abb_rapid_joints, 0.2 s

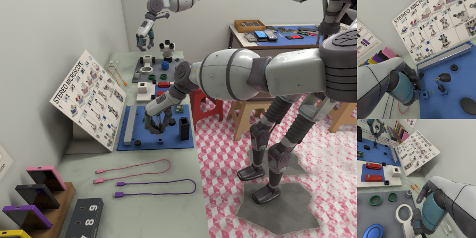R joints 46 73 -42 86 95 -49 -32, 661 -567 946, 0 0 -100, 86 51 0, 6, tips 24 39 133, 26 77 135, 9 54 92. L joints 94 33 -109 95 39 -58 83, 754 70 889, 1 3 -100, -100 3 -1, 6, tips 22 -44 152, 34 -69 154, 9 -71 154. Torso joints 546. Base. Camera 882 694 1478, -24 -72 -65, -95 32 -1
T_ROB_R: MoveAbsJ [45.9,73.0,-42.3,85.5,94.9,-49.0,-31.6], vmax, fine, tool0;
T_ROB_R: g_MoveTo 6.4;
T_ROB_R: Set_thumb [24.2,39.0,133.4];
T_ROB_R: Set_index [26.5,77.4,135.3];
T_ROB_R: Set_middle [8.8,54.2,92.4];
T_ROB_L: MoveAbsJ [93.6,32.8,-108.9,95.1,39.1,-58.0,82.6], vmax, fine, tool0;
T_ROB_L: g_MoveTo 5.9;
T_ROB_L: Set_thumb [21.8,-43.7,152.2];
T_ROB_L: Set_index [34.3,-68.7,154.5];
T_ROB_L: Set_middle [9.1,-71.3,153.9];
Set_torso [546.3];
Set_base [0.0,0.0,0.0];

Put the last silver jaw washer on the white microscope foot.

T_ROB_R: MoveAbsJ [45.9,73.0,-42.3,85.5,94.8,-49.0,-31.6], vmax, fine, tool0;
T_ROB_R: Set_thumb [24.2,39.1,133.3];
T_ROB_R: Set_index [26.4,77.4,135.3];
T_ROB_R: Set_middle [8.8,54.2,92.6];
T_ROB_L: MoveAbsJ [93.7,32.8,-108.8,95.1,39.5,-58.1,82.3], vmax, fine, tool0;
T_ROB_L: g_MoveTo 0.0;
T_ROB_L: Set_thumb [23.5,-60.4,146.2];
T_ROB_L: Set_index [32.0,-60.1,150.9];
T_ROB_L: Set_middle [8.6,-62.8,149.8];
Set_base [-0.1,0.2,0.0];
